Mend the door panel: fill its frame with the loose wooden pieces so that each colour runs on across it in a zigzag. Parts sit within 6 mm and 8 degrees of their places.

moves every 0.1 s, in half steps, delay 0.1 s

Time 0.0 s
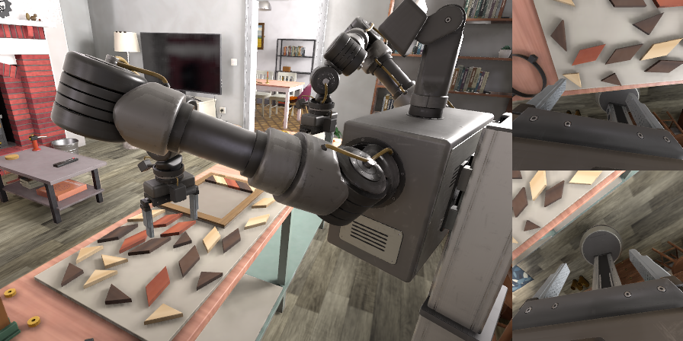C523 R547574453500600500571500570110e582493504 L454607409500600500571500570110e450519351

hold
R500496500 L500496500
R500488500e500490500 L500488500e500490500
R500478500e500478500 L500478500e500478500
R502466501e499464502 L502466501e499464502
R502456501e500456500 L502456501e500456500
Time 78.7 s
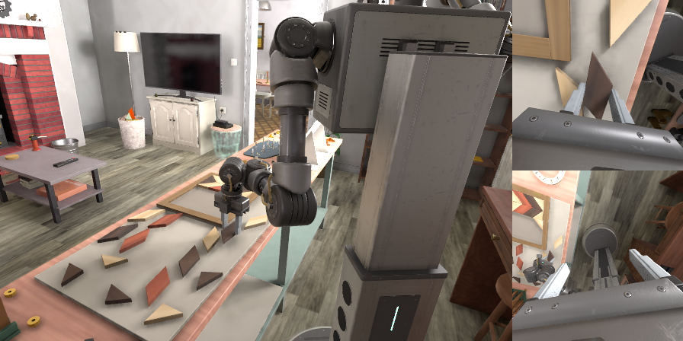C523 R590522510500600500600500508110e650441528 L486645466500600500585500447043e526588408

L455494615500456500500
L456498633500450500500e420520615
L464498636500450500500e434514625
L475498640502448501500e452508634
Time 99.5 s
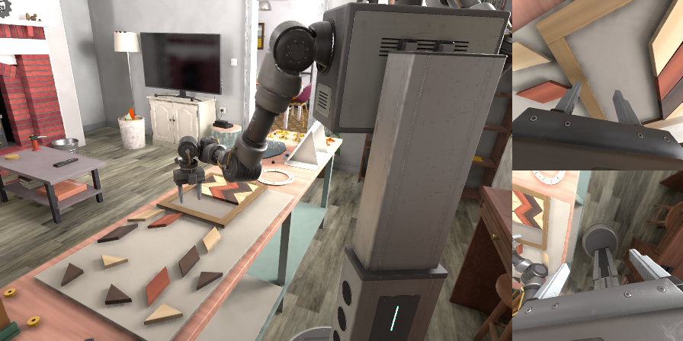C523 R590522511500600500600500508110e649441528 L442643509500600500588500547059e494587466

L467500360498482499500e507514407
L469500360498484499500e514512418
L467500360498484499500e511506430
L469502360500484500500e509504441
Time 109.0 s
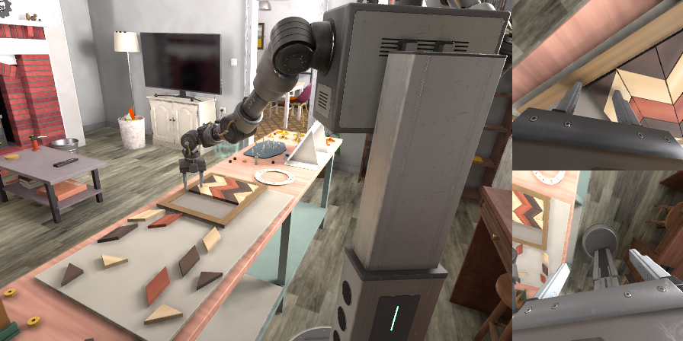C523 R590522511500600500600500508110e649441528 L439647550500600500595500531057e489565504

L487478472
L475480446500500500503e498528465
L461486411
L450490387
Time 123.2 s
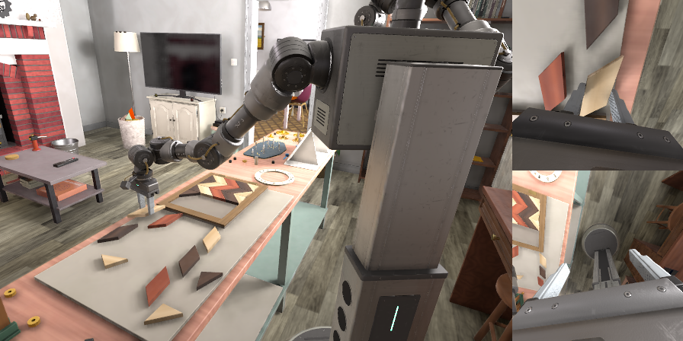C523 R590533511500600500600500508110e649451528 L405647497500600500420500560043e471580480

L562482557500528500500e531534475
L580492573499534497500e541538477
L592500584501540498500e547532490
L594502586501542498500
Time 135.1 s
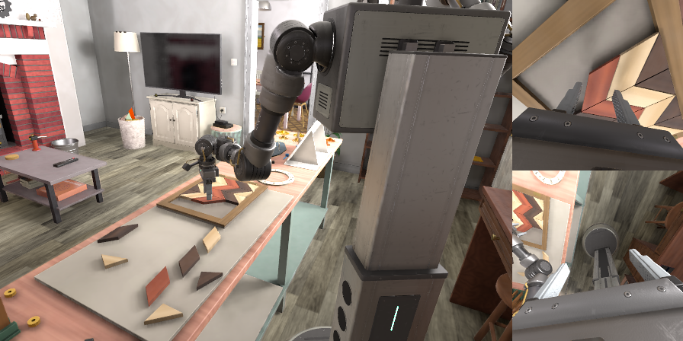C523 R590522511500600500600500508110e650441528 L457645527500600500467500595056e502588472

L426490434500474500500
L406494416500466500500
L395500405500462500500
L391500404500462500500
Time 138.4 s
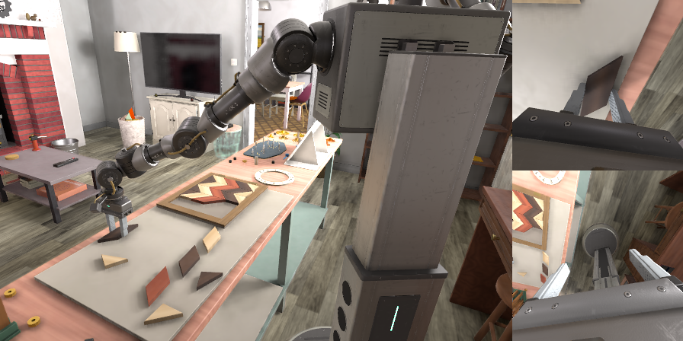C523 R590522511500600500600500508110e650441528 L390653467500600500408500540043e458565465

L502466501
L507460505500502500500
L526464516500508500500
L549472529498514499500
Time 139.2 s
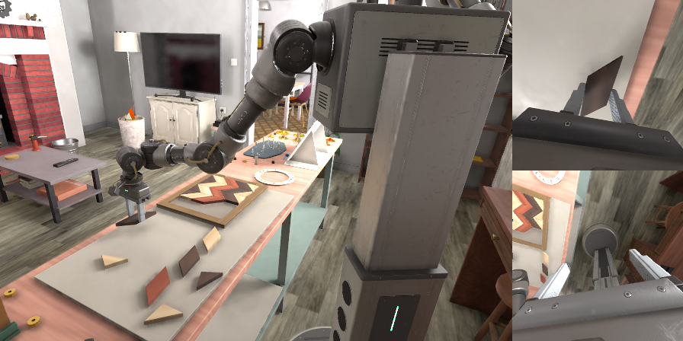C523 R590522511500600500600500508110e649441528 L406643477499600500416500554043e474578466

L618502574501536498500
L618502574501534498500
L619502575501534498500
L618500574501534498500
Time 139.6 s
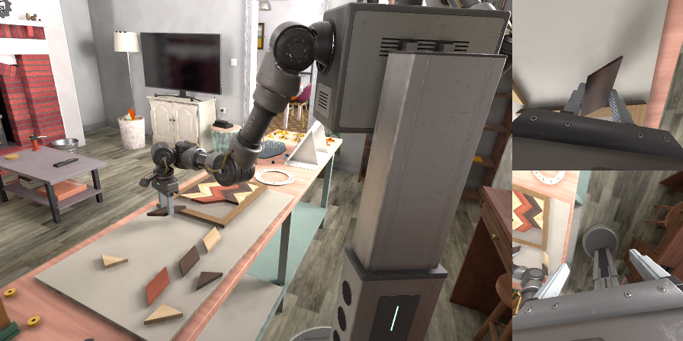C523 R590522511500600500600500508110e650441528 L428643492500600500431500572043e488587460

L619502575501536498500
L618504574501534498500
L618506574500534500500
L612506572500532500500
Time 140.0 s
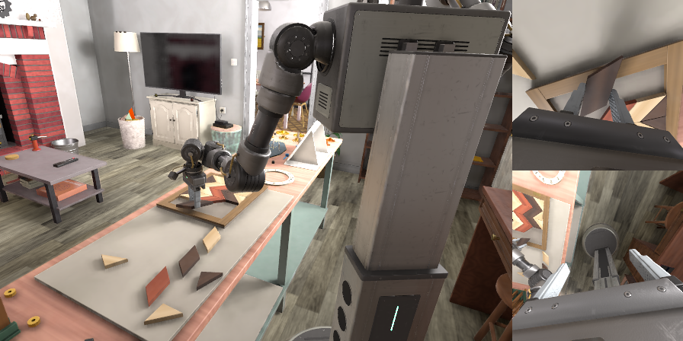C523 R590522511500600500600500508110e650441528 L451643506500600500449500586043e497590455

L600506563500530500500
L581506552501524498500
L553504535501516498500
L529502519500508500500
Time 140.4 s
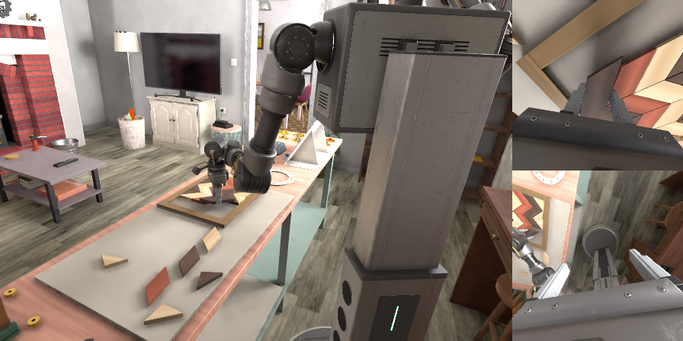C523 R590522511500600500600500508110e650441528 L470645518500600500466500594043e502592456

hold
hold
hold
hold
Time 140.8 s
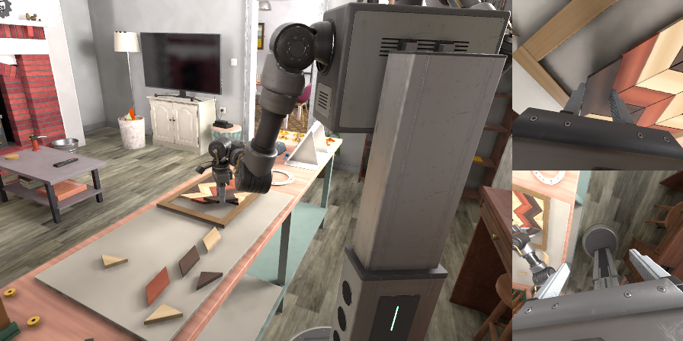C523 R590522511500600500600500508110e650441528 L472645519500600500468500595043e503592457

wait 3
L499502502
L499506502500502500500
L501510503
L502512501
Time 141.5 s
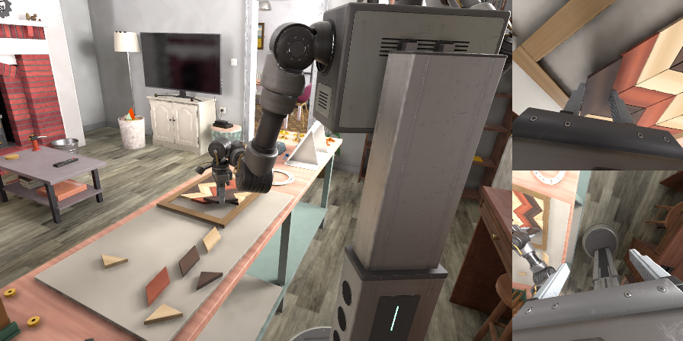C523 R590522511500600500600500508110e650441528 L472646520500600500469500595043e504592458

L500512500
L500512500
L499508502
L500504504
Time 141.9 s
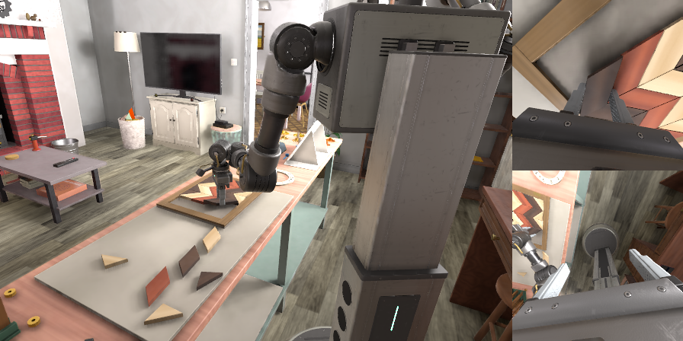C523 R590522511500600500600500508110e650441528 L472648520500600500469500595043e507592460

hold
L501500503500500500513
hold
hold
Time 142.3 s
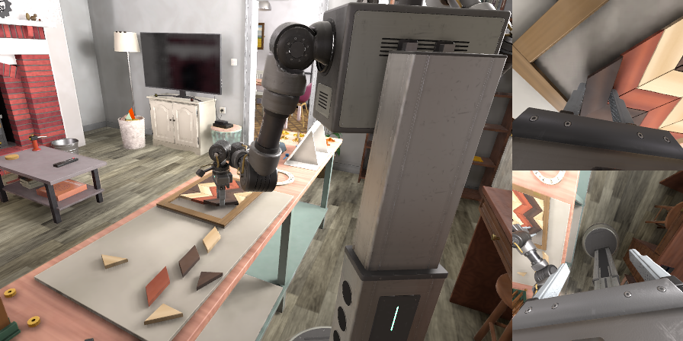C523 R590522511500600500600500508110e650441528 L472649520500600499469501595043e507592460

hold
L500498500
L501494498
L499488497
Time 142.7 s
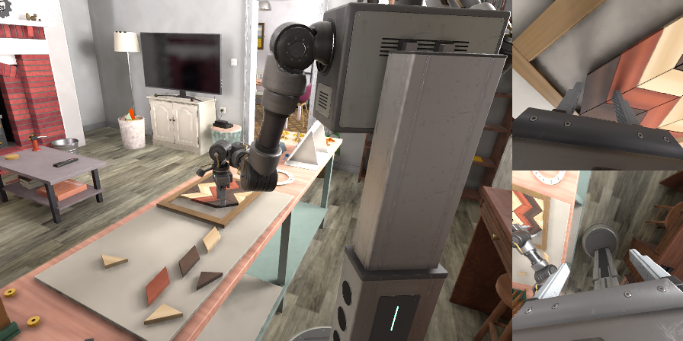C523 R590522511500600500600500508110e650441528 L472648521500600500469500595056e507592460

L497482497
L492478493
L482480474500504500500
L464484452500508500503
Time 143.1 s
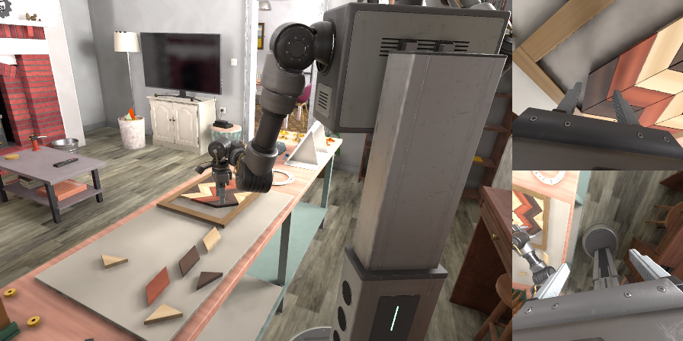C523 R590522511500600500600500508110e650441528 L471645519500600500469500595056e504592458

L443492425500512500500
L424496405501514498500
L415500391500518500500
L410500387500518500500
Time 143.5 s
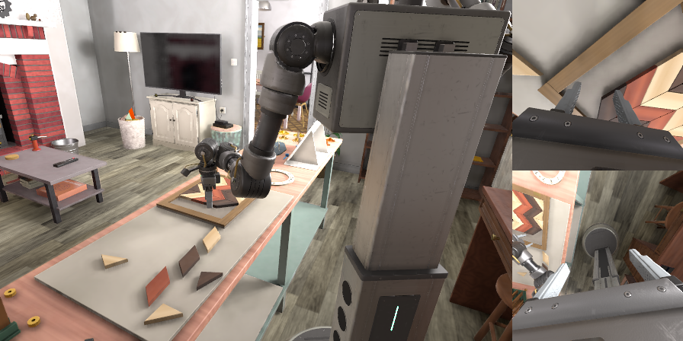C523 R590522511500600500600500508110e650441528 L459643504501600500477500597059e501592450

L410500387499518502500
L410500387500518500500
L412500388500518500500
L411502385499518502500
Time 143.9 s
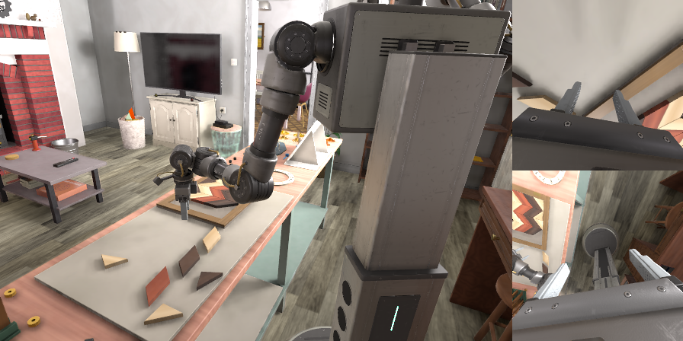C523 R590522511500600500600500508110e650441528 L442643482501600501489499599059e502592444

L409502385497518501500
L410502387497518501500
L409502389499518502500
L410504387499518502500
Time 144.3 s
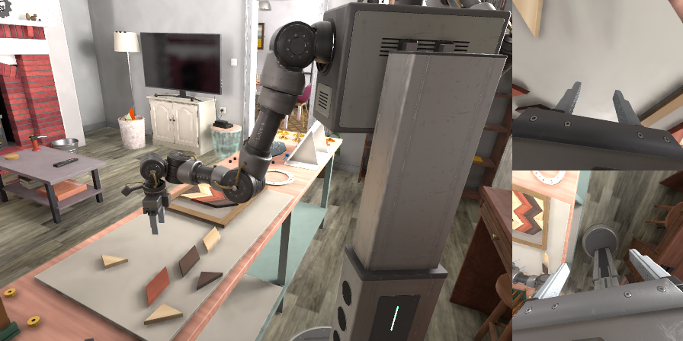C523 R590522511500600500600500508110e650441528 L424643460501600500502500600059e497591444

L410508387499518502500
L413510390497518501500
L421512404498516499500
L435510422500514500500
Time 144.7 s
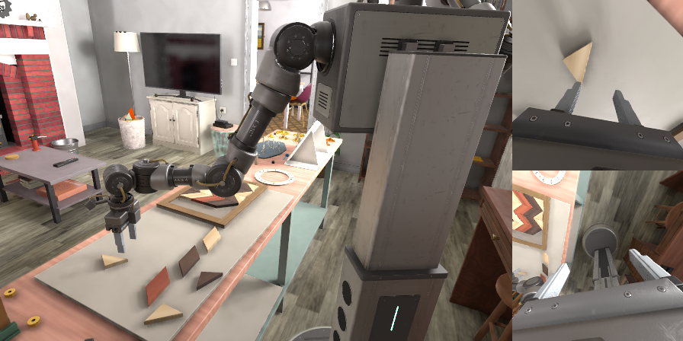C523 R590522511500600500600500508110e650441528 L407645438500600500514500599059e484586445

L457506450499508502500
L476502472499504502500
hold
hold
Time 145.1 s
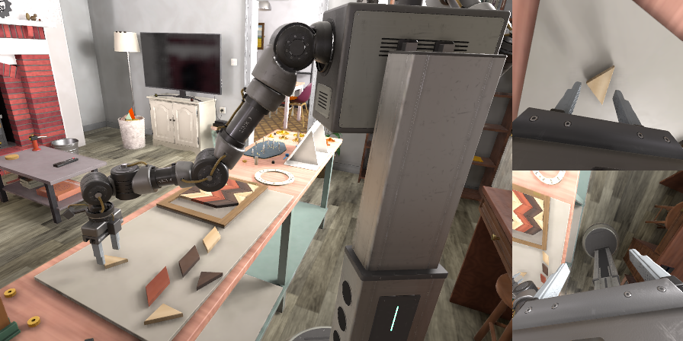C523 R590522511500600500600500508110e650441528 L400646429501600501519499598059e474581442

hold
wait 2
L500500500
L500502500
L500510500
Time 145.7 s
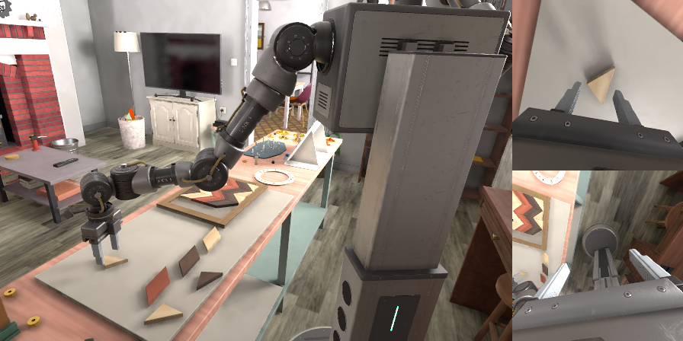C523 R590522511500600500600500508110e650441528 L400647429500600500519500598059e474581442

L500518500
L500526500500502500500
L500528500
L500522500
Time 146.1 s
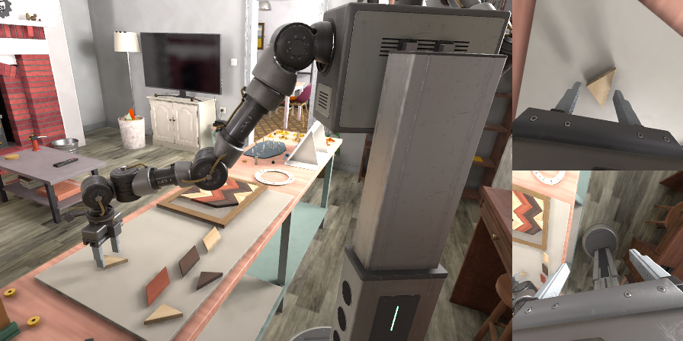C523 R590522511500600500600500508110e650441528 L400650429501600500519500598059e473580443

L500510500499500502480
hold
L500500500
hold
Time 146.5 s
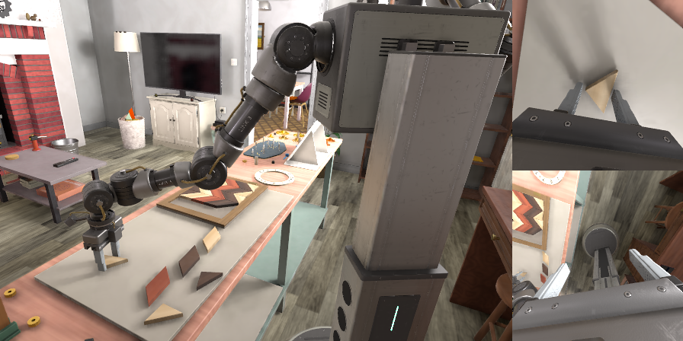C523 R590522511500600500600500508110e650441528 L400653429500600500520500598046e473580443

L500498500
L500490500
L502480501500500500495
L504468501
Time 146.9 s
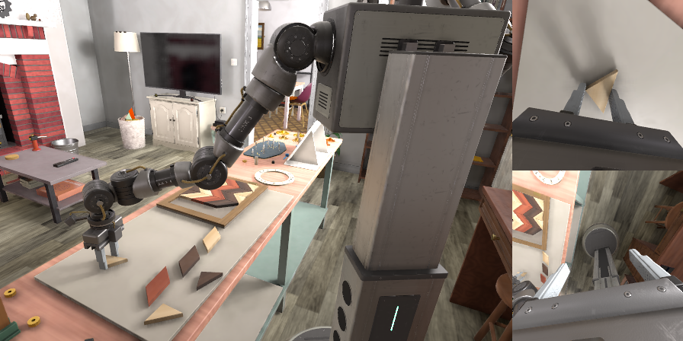C523 R590522511500600500600500508110e650441528 L400652429500600500520500598043e473580443

L509460505500498500500
L522464521500496500500
L542472541501492498500
L566484568501488498500
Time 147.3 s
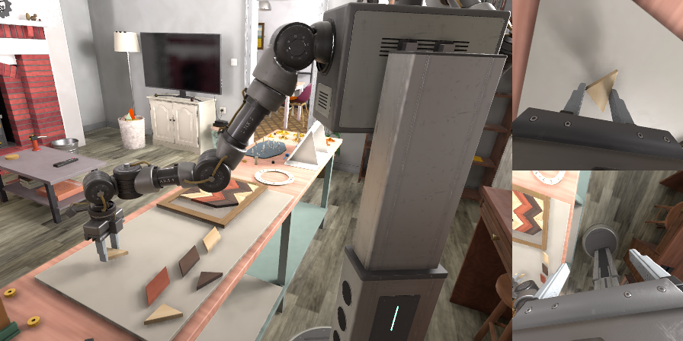C523 R590522511500600500600500508110e650441528 L401645430499600500519500598043e476582442

L585492585500484500500
L596500596500482500500
L601500600501482498500
L603500603501482498500
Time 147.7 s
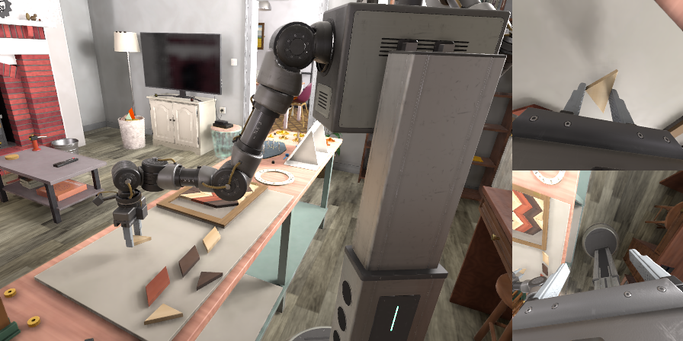C523 R590522511500600500600500508110e650441528 L416643445499600499509501600043e491589442

L604502605501482498500
L603502603503482499500e563514485
L603502603503480499500e552510485
L603500603500480500500e538506484
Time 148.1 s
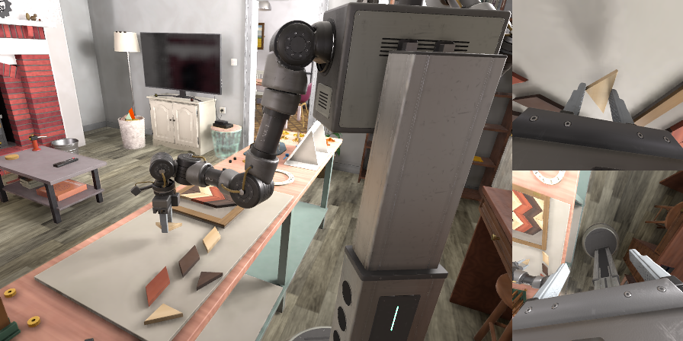C523 R590522511500600500600500508110e650441528 L436643465500600499497501600043e504593439

L603500603500482500500e520502486
L601502602500482500500
L599504601503482499500
L600504604503480499500
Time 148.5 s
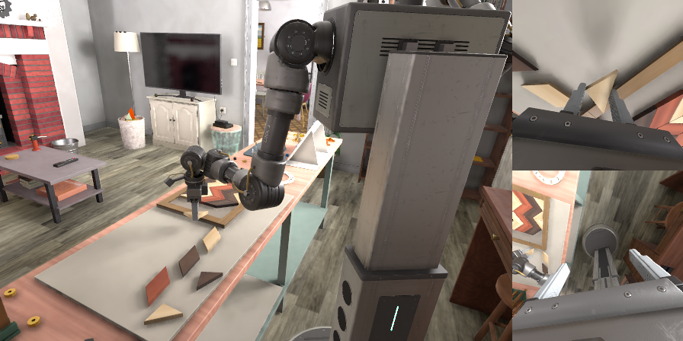C523 R590522511500600500600500508110e649441528 L456643485500600499484501599043e509593436

L598506599501482498500
L585506587500484500500
L570506571500486500500
L544504548
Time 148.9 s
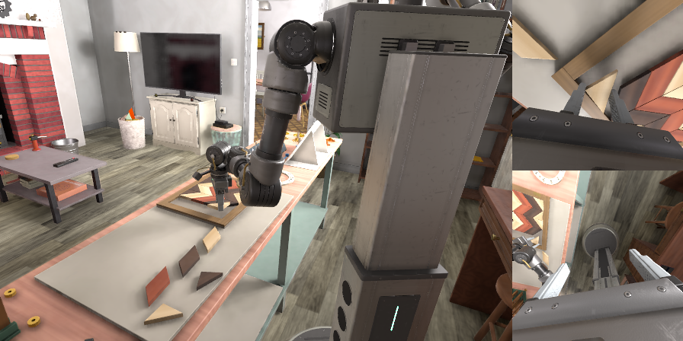C523 R590522511500600500600500508110e649441528 L475644504500600499473501596043e508594441

L524502526500496500500
hold
hold
L500500500
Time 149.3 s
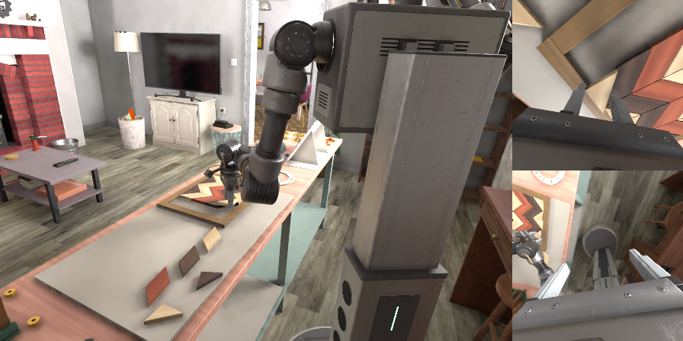C523 R590522511500600500600500508110e649441528 L481645511500600500469500595043e508594444

hold
hold
hold
hold
L500504500
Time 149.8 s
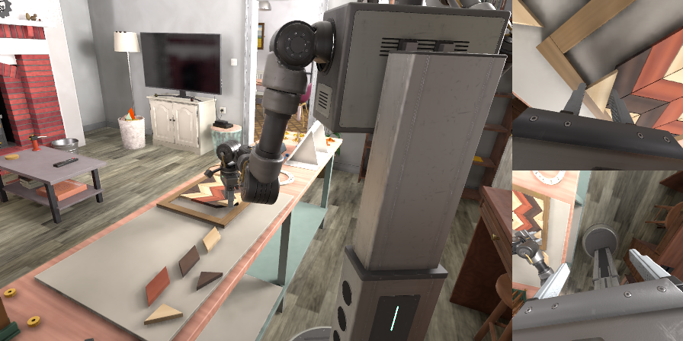C523 R590522511500600500600500508110e650441528 L481645511500600500469500595043e508594444

L500506500
L500510500
L500512500
L500512500
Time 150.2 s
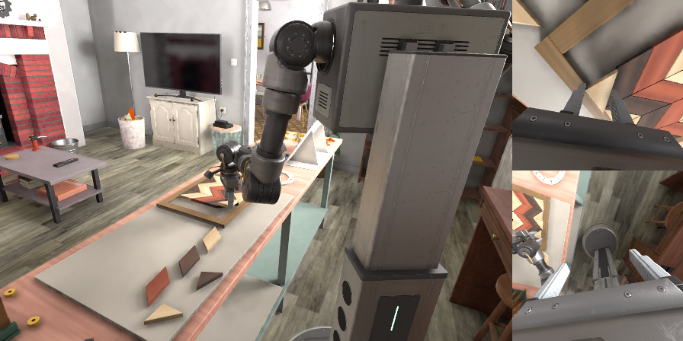C523 R590522511500600500600500508110e650441528 L481646511500600500469500595043e509594445

L500510500
L502508501
hold
L501502503
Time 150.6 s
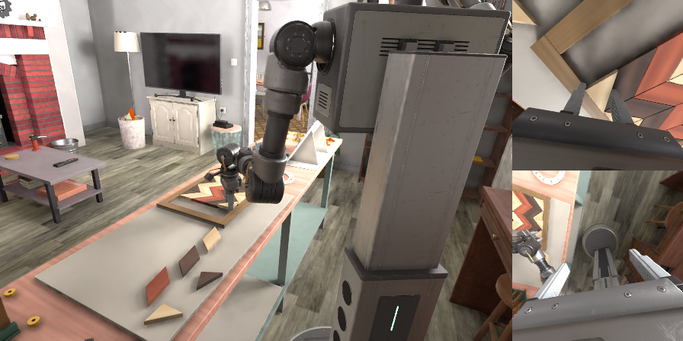C523 R590522511500600500600500508110e650441528 L481648511500600500469500595043e511594446

L499500502500498500514
hold
hold
hold
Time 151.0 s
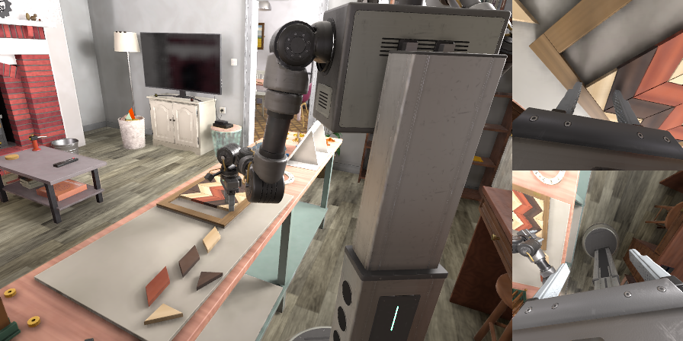C523 R590522511500600500600500508110e650441528 L481649511500600500468500595057e512594446

L500498500
L500494500
L501488498
L500482496
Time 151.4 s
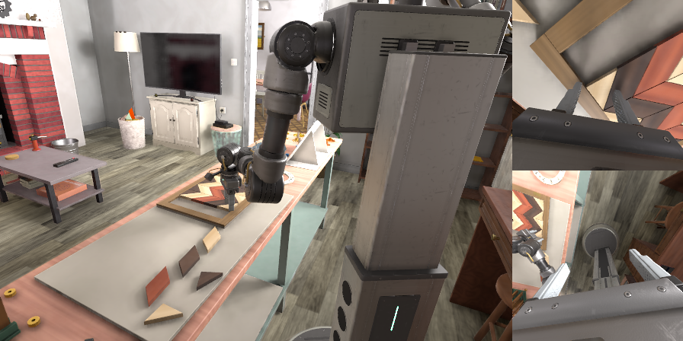C523 R590522511500600500600500508110e650441528 L481648511500600500468500595057e511594446

L497478490
L490480471
L486484452
L488492459e512502462
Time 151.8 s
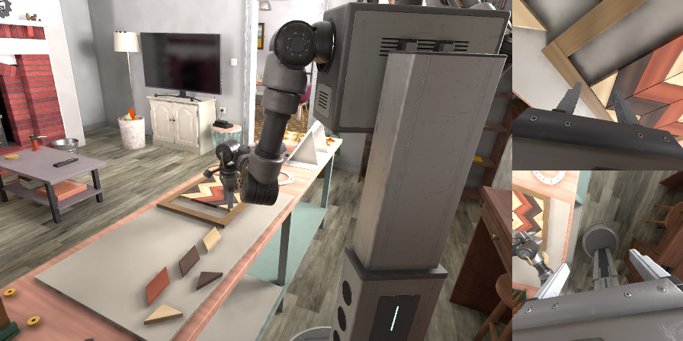C523 R590522511500600500600500508110e650441528 L480644508500600500468500595057e507594443

L494496481e530504482
Le540506496
Le539504500
Le537504503
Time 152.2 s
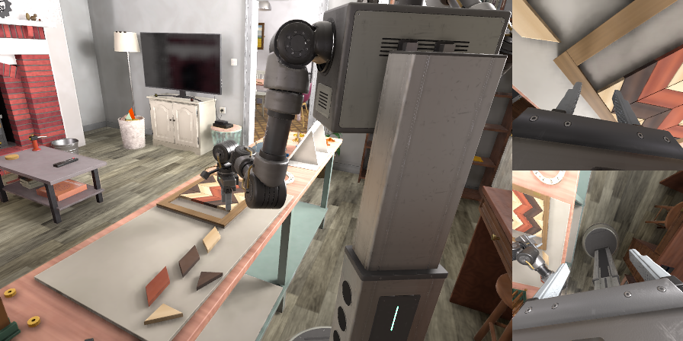C523 R590522511500600500600500508110e650441528 L479643504500600500468500595057e512594438

L500500500e537504505
L497500486502502501503e535502498
L484500445e540500474
L471500400
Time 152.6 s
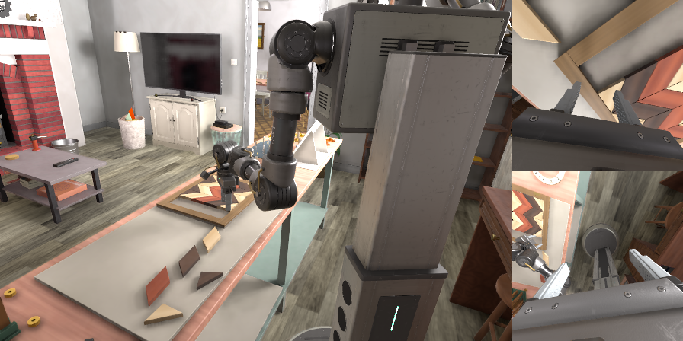C523 R590522511500600500600500508110e650441528 L478643502500600500469500595060e519595438

L461500370
L459500363
L460500361
L464500363
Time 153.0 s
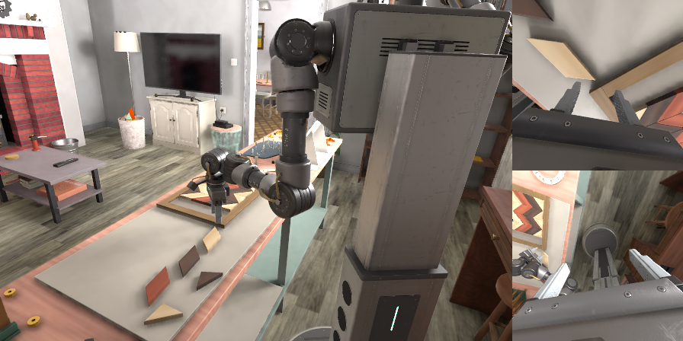C523 R590522510500600500600500508110e650441528 L471643478500600501469499595060e529594430

L464500363
L464500363
L465500361
L465500359498500499500
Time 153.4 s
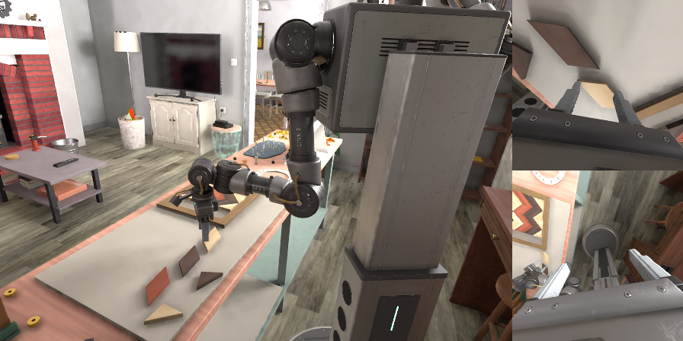C523 R590522511500600500600500508110e650441528 L464643451500600501469499595060e538593432

L469502360498502499500
L467502360
L468502362e450506513
L469504360e437504508
